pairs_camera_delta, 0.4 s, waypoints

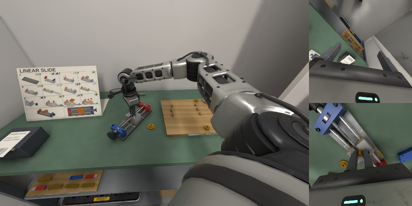R -122 55 570, -1 81 59, -52 -51 68, 19. L -451 108 94, 0 81 59, -73 40 -55, 110. Base. Head -43 36. Camera 444, 0 -81 -59

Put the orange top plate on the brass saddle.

R: position x=+27 y=-21 z=-18 rotation rx=-0.2 ry=+5.6 rz=+4.0 | L: position x=+0 y=+0 z=+1 | base forward=+0 left=+0 turn_left=+0.0
